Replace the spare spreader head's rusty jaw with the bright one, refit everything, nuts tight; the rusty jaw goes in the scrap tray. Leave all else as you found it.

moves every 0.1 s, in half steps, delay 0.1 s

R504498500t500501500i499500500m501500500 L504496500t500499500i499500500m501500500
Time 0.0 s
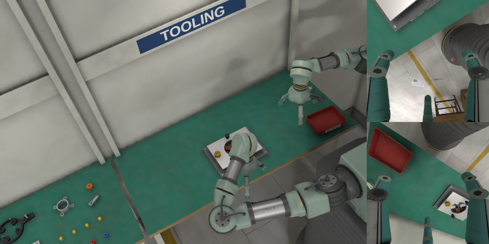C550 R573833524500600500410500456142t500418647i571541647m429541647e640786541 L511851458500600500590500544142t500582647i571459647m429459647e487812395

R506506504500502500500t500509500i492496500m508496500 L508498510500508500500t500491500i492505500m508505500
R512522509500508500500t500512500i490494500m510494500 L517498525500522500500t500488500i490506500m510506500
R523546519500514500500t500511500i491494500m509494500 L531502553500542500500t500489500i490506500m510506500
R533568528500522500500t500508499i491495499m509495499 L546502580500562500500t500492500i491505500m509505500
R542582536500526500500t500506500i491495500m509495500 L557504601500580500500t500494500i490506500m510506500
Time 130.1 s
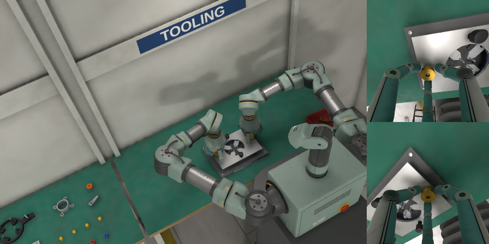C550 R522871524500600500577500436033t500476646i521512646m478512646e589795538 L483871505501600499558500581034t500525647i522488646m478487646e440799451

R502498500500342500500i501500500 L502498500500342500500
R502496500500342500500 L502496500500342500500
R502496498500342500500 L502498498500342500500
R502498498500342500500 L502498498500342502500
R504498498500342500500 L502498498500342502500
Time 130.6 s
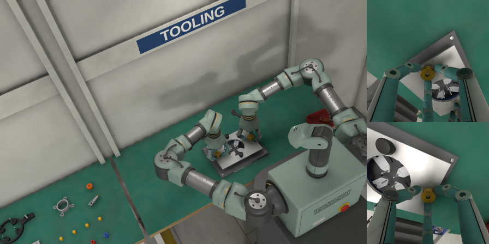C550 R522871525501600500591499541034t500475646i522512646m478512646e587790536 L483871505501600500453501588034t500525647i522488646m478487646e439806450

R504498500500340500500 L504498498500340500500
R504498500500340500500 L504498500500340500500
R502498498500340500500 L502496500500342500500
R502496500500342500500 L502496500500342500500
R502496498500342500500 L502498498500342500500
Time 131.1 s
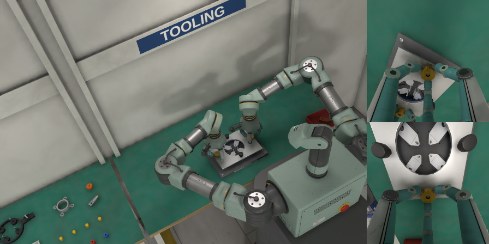C550 R522872524500600501502499600034t500475646i522512646m478512646e587787535 L483871505500600500400500495034t500525647i522488646m478487646e439813450

R502498500500342500500t500504500i496498500m504498500 L502498498500342500500t500495500i496502500m504502500
R502498498500342500500 L502498498500342500500
R502498500500368500500t500504500 L502498500500368500500t500495500m504502500
R502496498500416500500t500504500i496498500 L504498500500416500500t500499500i496502500m504502500
R502498500500460500500t500499500i496498500m500501500 L502498500500460500500i501499500m504503500
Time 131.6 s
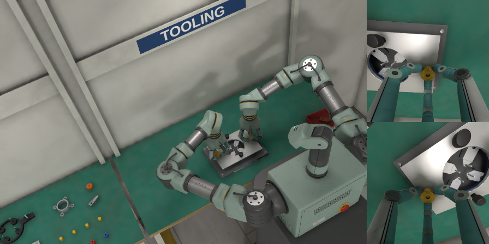C550 R522871524499600500412499548028t500478646i519511646m480511647e586784535 L483871505500600500458500409027t500521647i519489646m481489647e440821450

Ri499499500 Lt500497499i497501499m502502499
R502498500t500504498i497497498m506497498 L502498498t500492497i492504496m507505496
Rt500508497i492495496m510494496 Lt500491496i490505495m508505495
R504498498500510500500t500506498i495497497m506496497 L504498498500510500500i491505496
R502498498500550500500t500506498i494496497m506496497 L504496498500550500500m507506496
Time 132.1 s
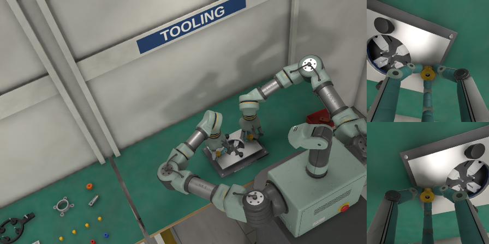C550 R522871525500600500405500532025t500479646i517510646m482510646e586784535 L483871505500600500475500403025t500520646i518490646m483489646e440823450

R502498498500598500500t500507498i492496497m507496497 L502496500500598502500m508506496
R502496498500634500500i491496496m508495496 L502496500500634502500t500492497i492506496
R502496498500650500500t500507497m508494496 L502496500500650500500i493507496m510505496
R502496498500656500500t500507497i491495496 L502496500500656500500
R502498498500658502500t500508497m509493496 L502496498500656500500i492507496
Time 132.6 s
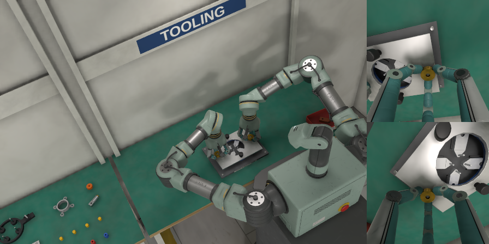C550 R522871525500600500434500575024t500479646i517510646m483511646e586785535 L483872505500600500429500429024t500520646i517489646m482490646e439818450

R502496498500658502500t500509497i489494495m511492495 L502496498500658500500t500490496i491508495m511505495
R502496498500656500500t500509496i488493494m512492494 L502496498500656500500i490508495m511506495
R502496498500656500500t500509496 L502496498500658500500m512506494
R502498498500658500500m512491494 L502496498500656500500t500490496i490509495m512507494
R502496498502658500500 L502496498500658500500
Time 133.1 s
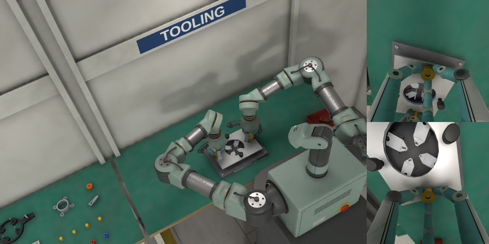C550 R522872525500600500547500588024t500480646i517510646m483511646e587788536 L483872505500600500409500541024t500520646i517489646m483490646e439809450

R502496498500658500500 L502496498500656500500
R502496498500656500500 L502496500500658500500
R502496498500654500500i487494494m511491494 L502496500500654500500
R502496498502642500500 L502496500500642500500
R502496498502626500500 L502496498500626500500
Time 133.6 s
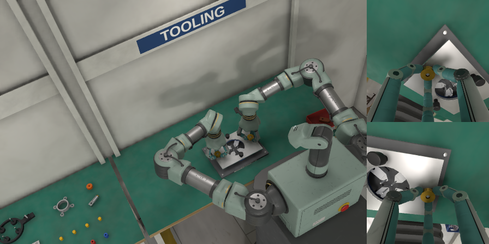C550 R522872525501600500600499498024t500480646i517510646m483511646e588792537 L483872505500600500496500600024t500520646i517490646m483490646e439802451

R502496498500614500500 L502496498500614500500
R502496498500608500500i485498494m508489494 L502496498500608500500
R502496500500608500500 L502496498500608500500
R502496498500608500500i483502494m505486495 L502496498500606500500
R500496496500608502500i483504494m505483494 L502496498500608500500i492511495m514504494
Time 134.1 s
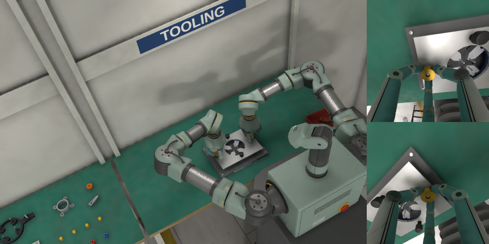C550 R522872525501600500565499424024t500480646i519505646m487515646e589796538 L483872505500600500571500570024t500520646i516489646m482491646e440797451

R500496496500604500500t501509496i483506494m503480494 L502496498500604500500
R500496498500586500500 L502496498500586500500i494514495m516501494
R502498498500564500500 L502496498500564500500i495516494m516500494
R500498498500546500500 L502496500500546500500t500489495i495518493m516496494
R500498500500538500500t501511496i488497495m504484495 L502496502500540500500
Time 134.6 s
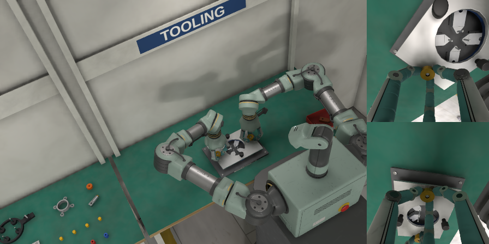C550 R522871524500600499506499400023t500479646i515512645m485513645e590799538 L483871505500600500599500512024t500520646i515485646m481496646e441794451

R500498500500538500500 L502496502500538500500m516494495
R502498500500538500500 L502496500500538502500
R502498500500536500500 L500496500500536502500
R502498500500536500500t501510495i486496494m507489495 L500496500500536500500t499491496m518495494
R502498498500536500500 L502496498500536500500
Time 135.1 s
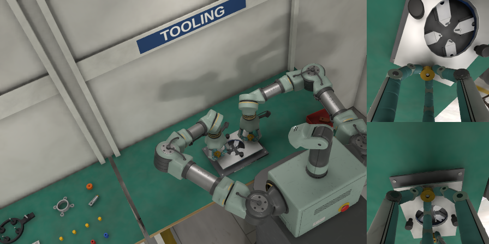C550 R522871524500600499480499402024t500479646i517511646m483509646e590801539 L483871505500600500599500485024t500519646i517490646m482491646e441793452

R502498498500538500500 L502496498500536500500
R502498498500538500500 L502496498500536500500
R504498500502540500500 L502496498500540500500
R504498500502558500500 L502496498500560500500
R504498500502576500500 L502496498500578500500
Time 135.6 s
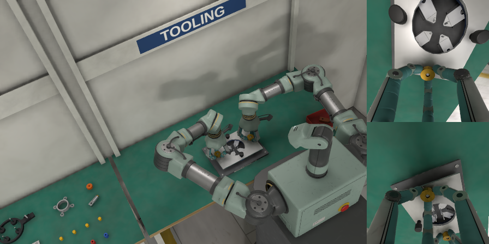C550 R522871524500600499456499410024t500479646i518510646m484510646e590802539 L483871505500600500592500462024t500520646i517490646m482491646e442792452

R502498500500576500500 L502496500500576500500
R502498500500562500500 L502496500500562500500
R502498500500546500500t501511496m508488495 L502496500500546500500
R502498500500540500500 L502496500500540500500
R502498500500536502500 L502496500500538500500i492513495m516501494
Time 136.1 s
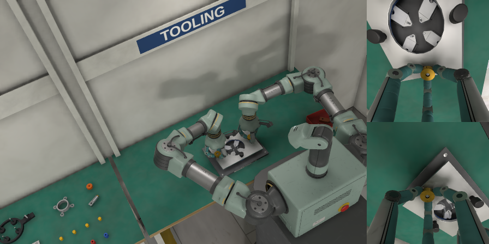C550 R522871524500600500421500438024t500479646i516511646m483511646e590805539 L483872505500600500567500425024t500520646i518490646m483489646e442790452

R502498498500540502500 L502496500500542500500
R502498498500558500500 L502496498502560500500
R502498498500574500500 L502496500502576500500
R502498498500564500500 L502498500500564500500i490508494m515502493
hold
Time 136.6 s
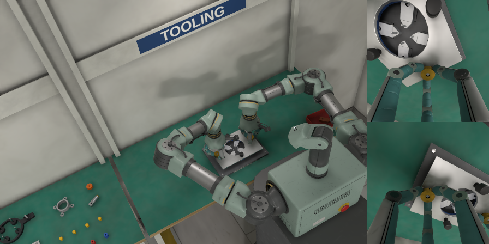C550 R522871525500600500405500468024t500480646i518509646m483510646e591807539 L483871505500600500537500407024t500520646i519493646m484488646e443789452

R502498498500516500500 L502498498500516502500m514504493
hold
Rt501510495i484501494m508487494
Rt501510496
Rt501510496
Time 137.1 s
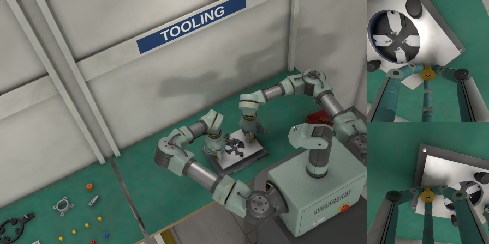C550 R522871525500600500401500484024t500480646i518508646m483511646e591808539 L483871505499600500521500402024t500520646i518491646m483489646e443788452

Rt501510496i484502495m507486494
hold
L500498498
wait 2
Rt501505498i492499497m504494497 Lt500495498i495505498m508502497
R502496498t500499500i500499500m501500500 L500496498t500499500i499500500m500500501
Rt500498500i501501500m499500500 Lt500502500i501500500m499499500
R502494498t500497500i502502500m497500500 L500494498500500500500t500503500i502499500m498498500
R502480500t500497500i503503500m496501500 L502480498500498500500t500504499i503499499m497498499
R504458500t500501500i500501500m500499500 L502460498500490500500t500499500i499501500m500500499
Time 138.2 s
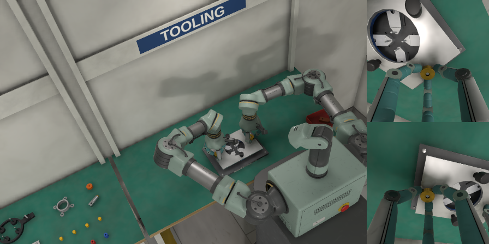C550 R522871524500600500401500485029t500477646i520509646m481513646e591808539 L482871505499600500521500402029t500523646i520489646m481489646e443788452

R510430502t500493500i507505500m493503500 L500434494500470500500t500507500i506497500m493496500
R524410503t500484500i514509500m486507500 L491416486500450500500t500515500i514492500m486492500
R556406507t500482500i516511500m483509500 L470410463500442500500t500519500i516490500m483491501
R587412512 L447412438500446500500
R603426513m493503500 L434422423500456500500
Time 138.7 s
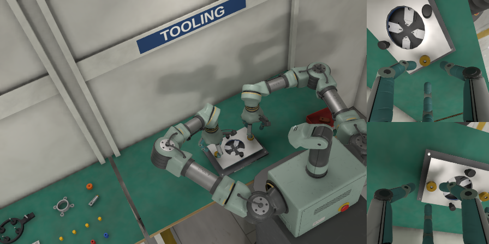C550 R527857525500600500401500485061t500460647i534518646m467520647e594800540 L479858502500600500546500411061t500539646i533481646m467481647e442781448

R599436513t500498500 L434432423500464500500
R581450510 L445448437500472500500
R558464509 L460462454500480500500
R536480504 L477478473
hold
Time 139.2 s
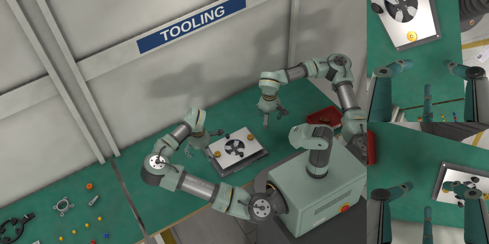C550 R544846527499600500401499485069t500457647i537521646m463521647e612792541 L467846489500600501565501424069t500543646i537479646m463479647e435776428

R506496500 L498496496498498500500
hold
hold
hold
hold
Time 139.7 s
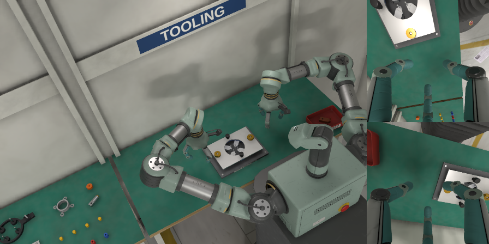C550 R545845528500600500401500485069t500457647i537521646m463521647e614791541 L466845489500600500566500425069t500543646i537479646m463479647e435776427

hold
hold
hold
hold
hold
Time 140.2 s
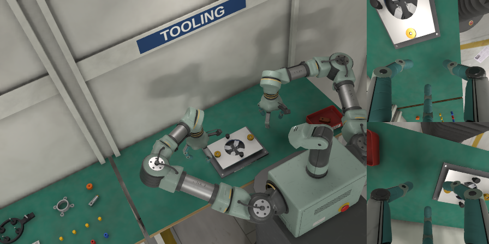C550 R545845528500600500401500485069t500457647i537521646m463521647e614791541 L466845489500600500566500425069t500543646i537479646m463479647e435776427

done
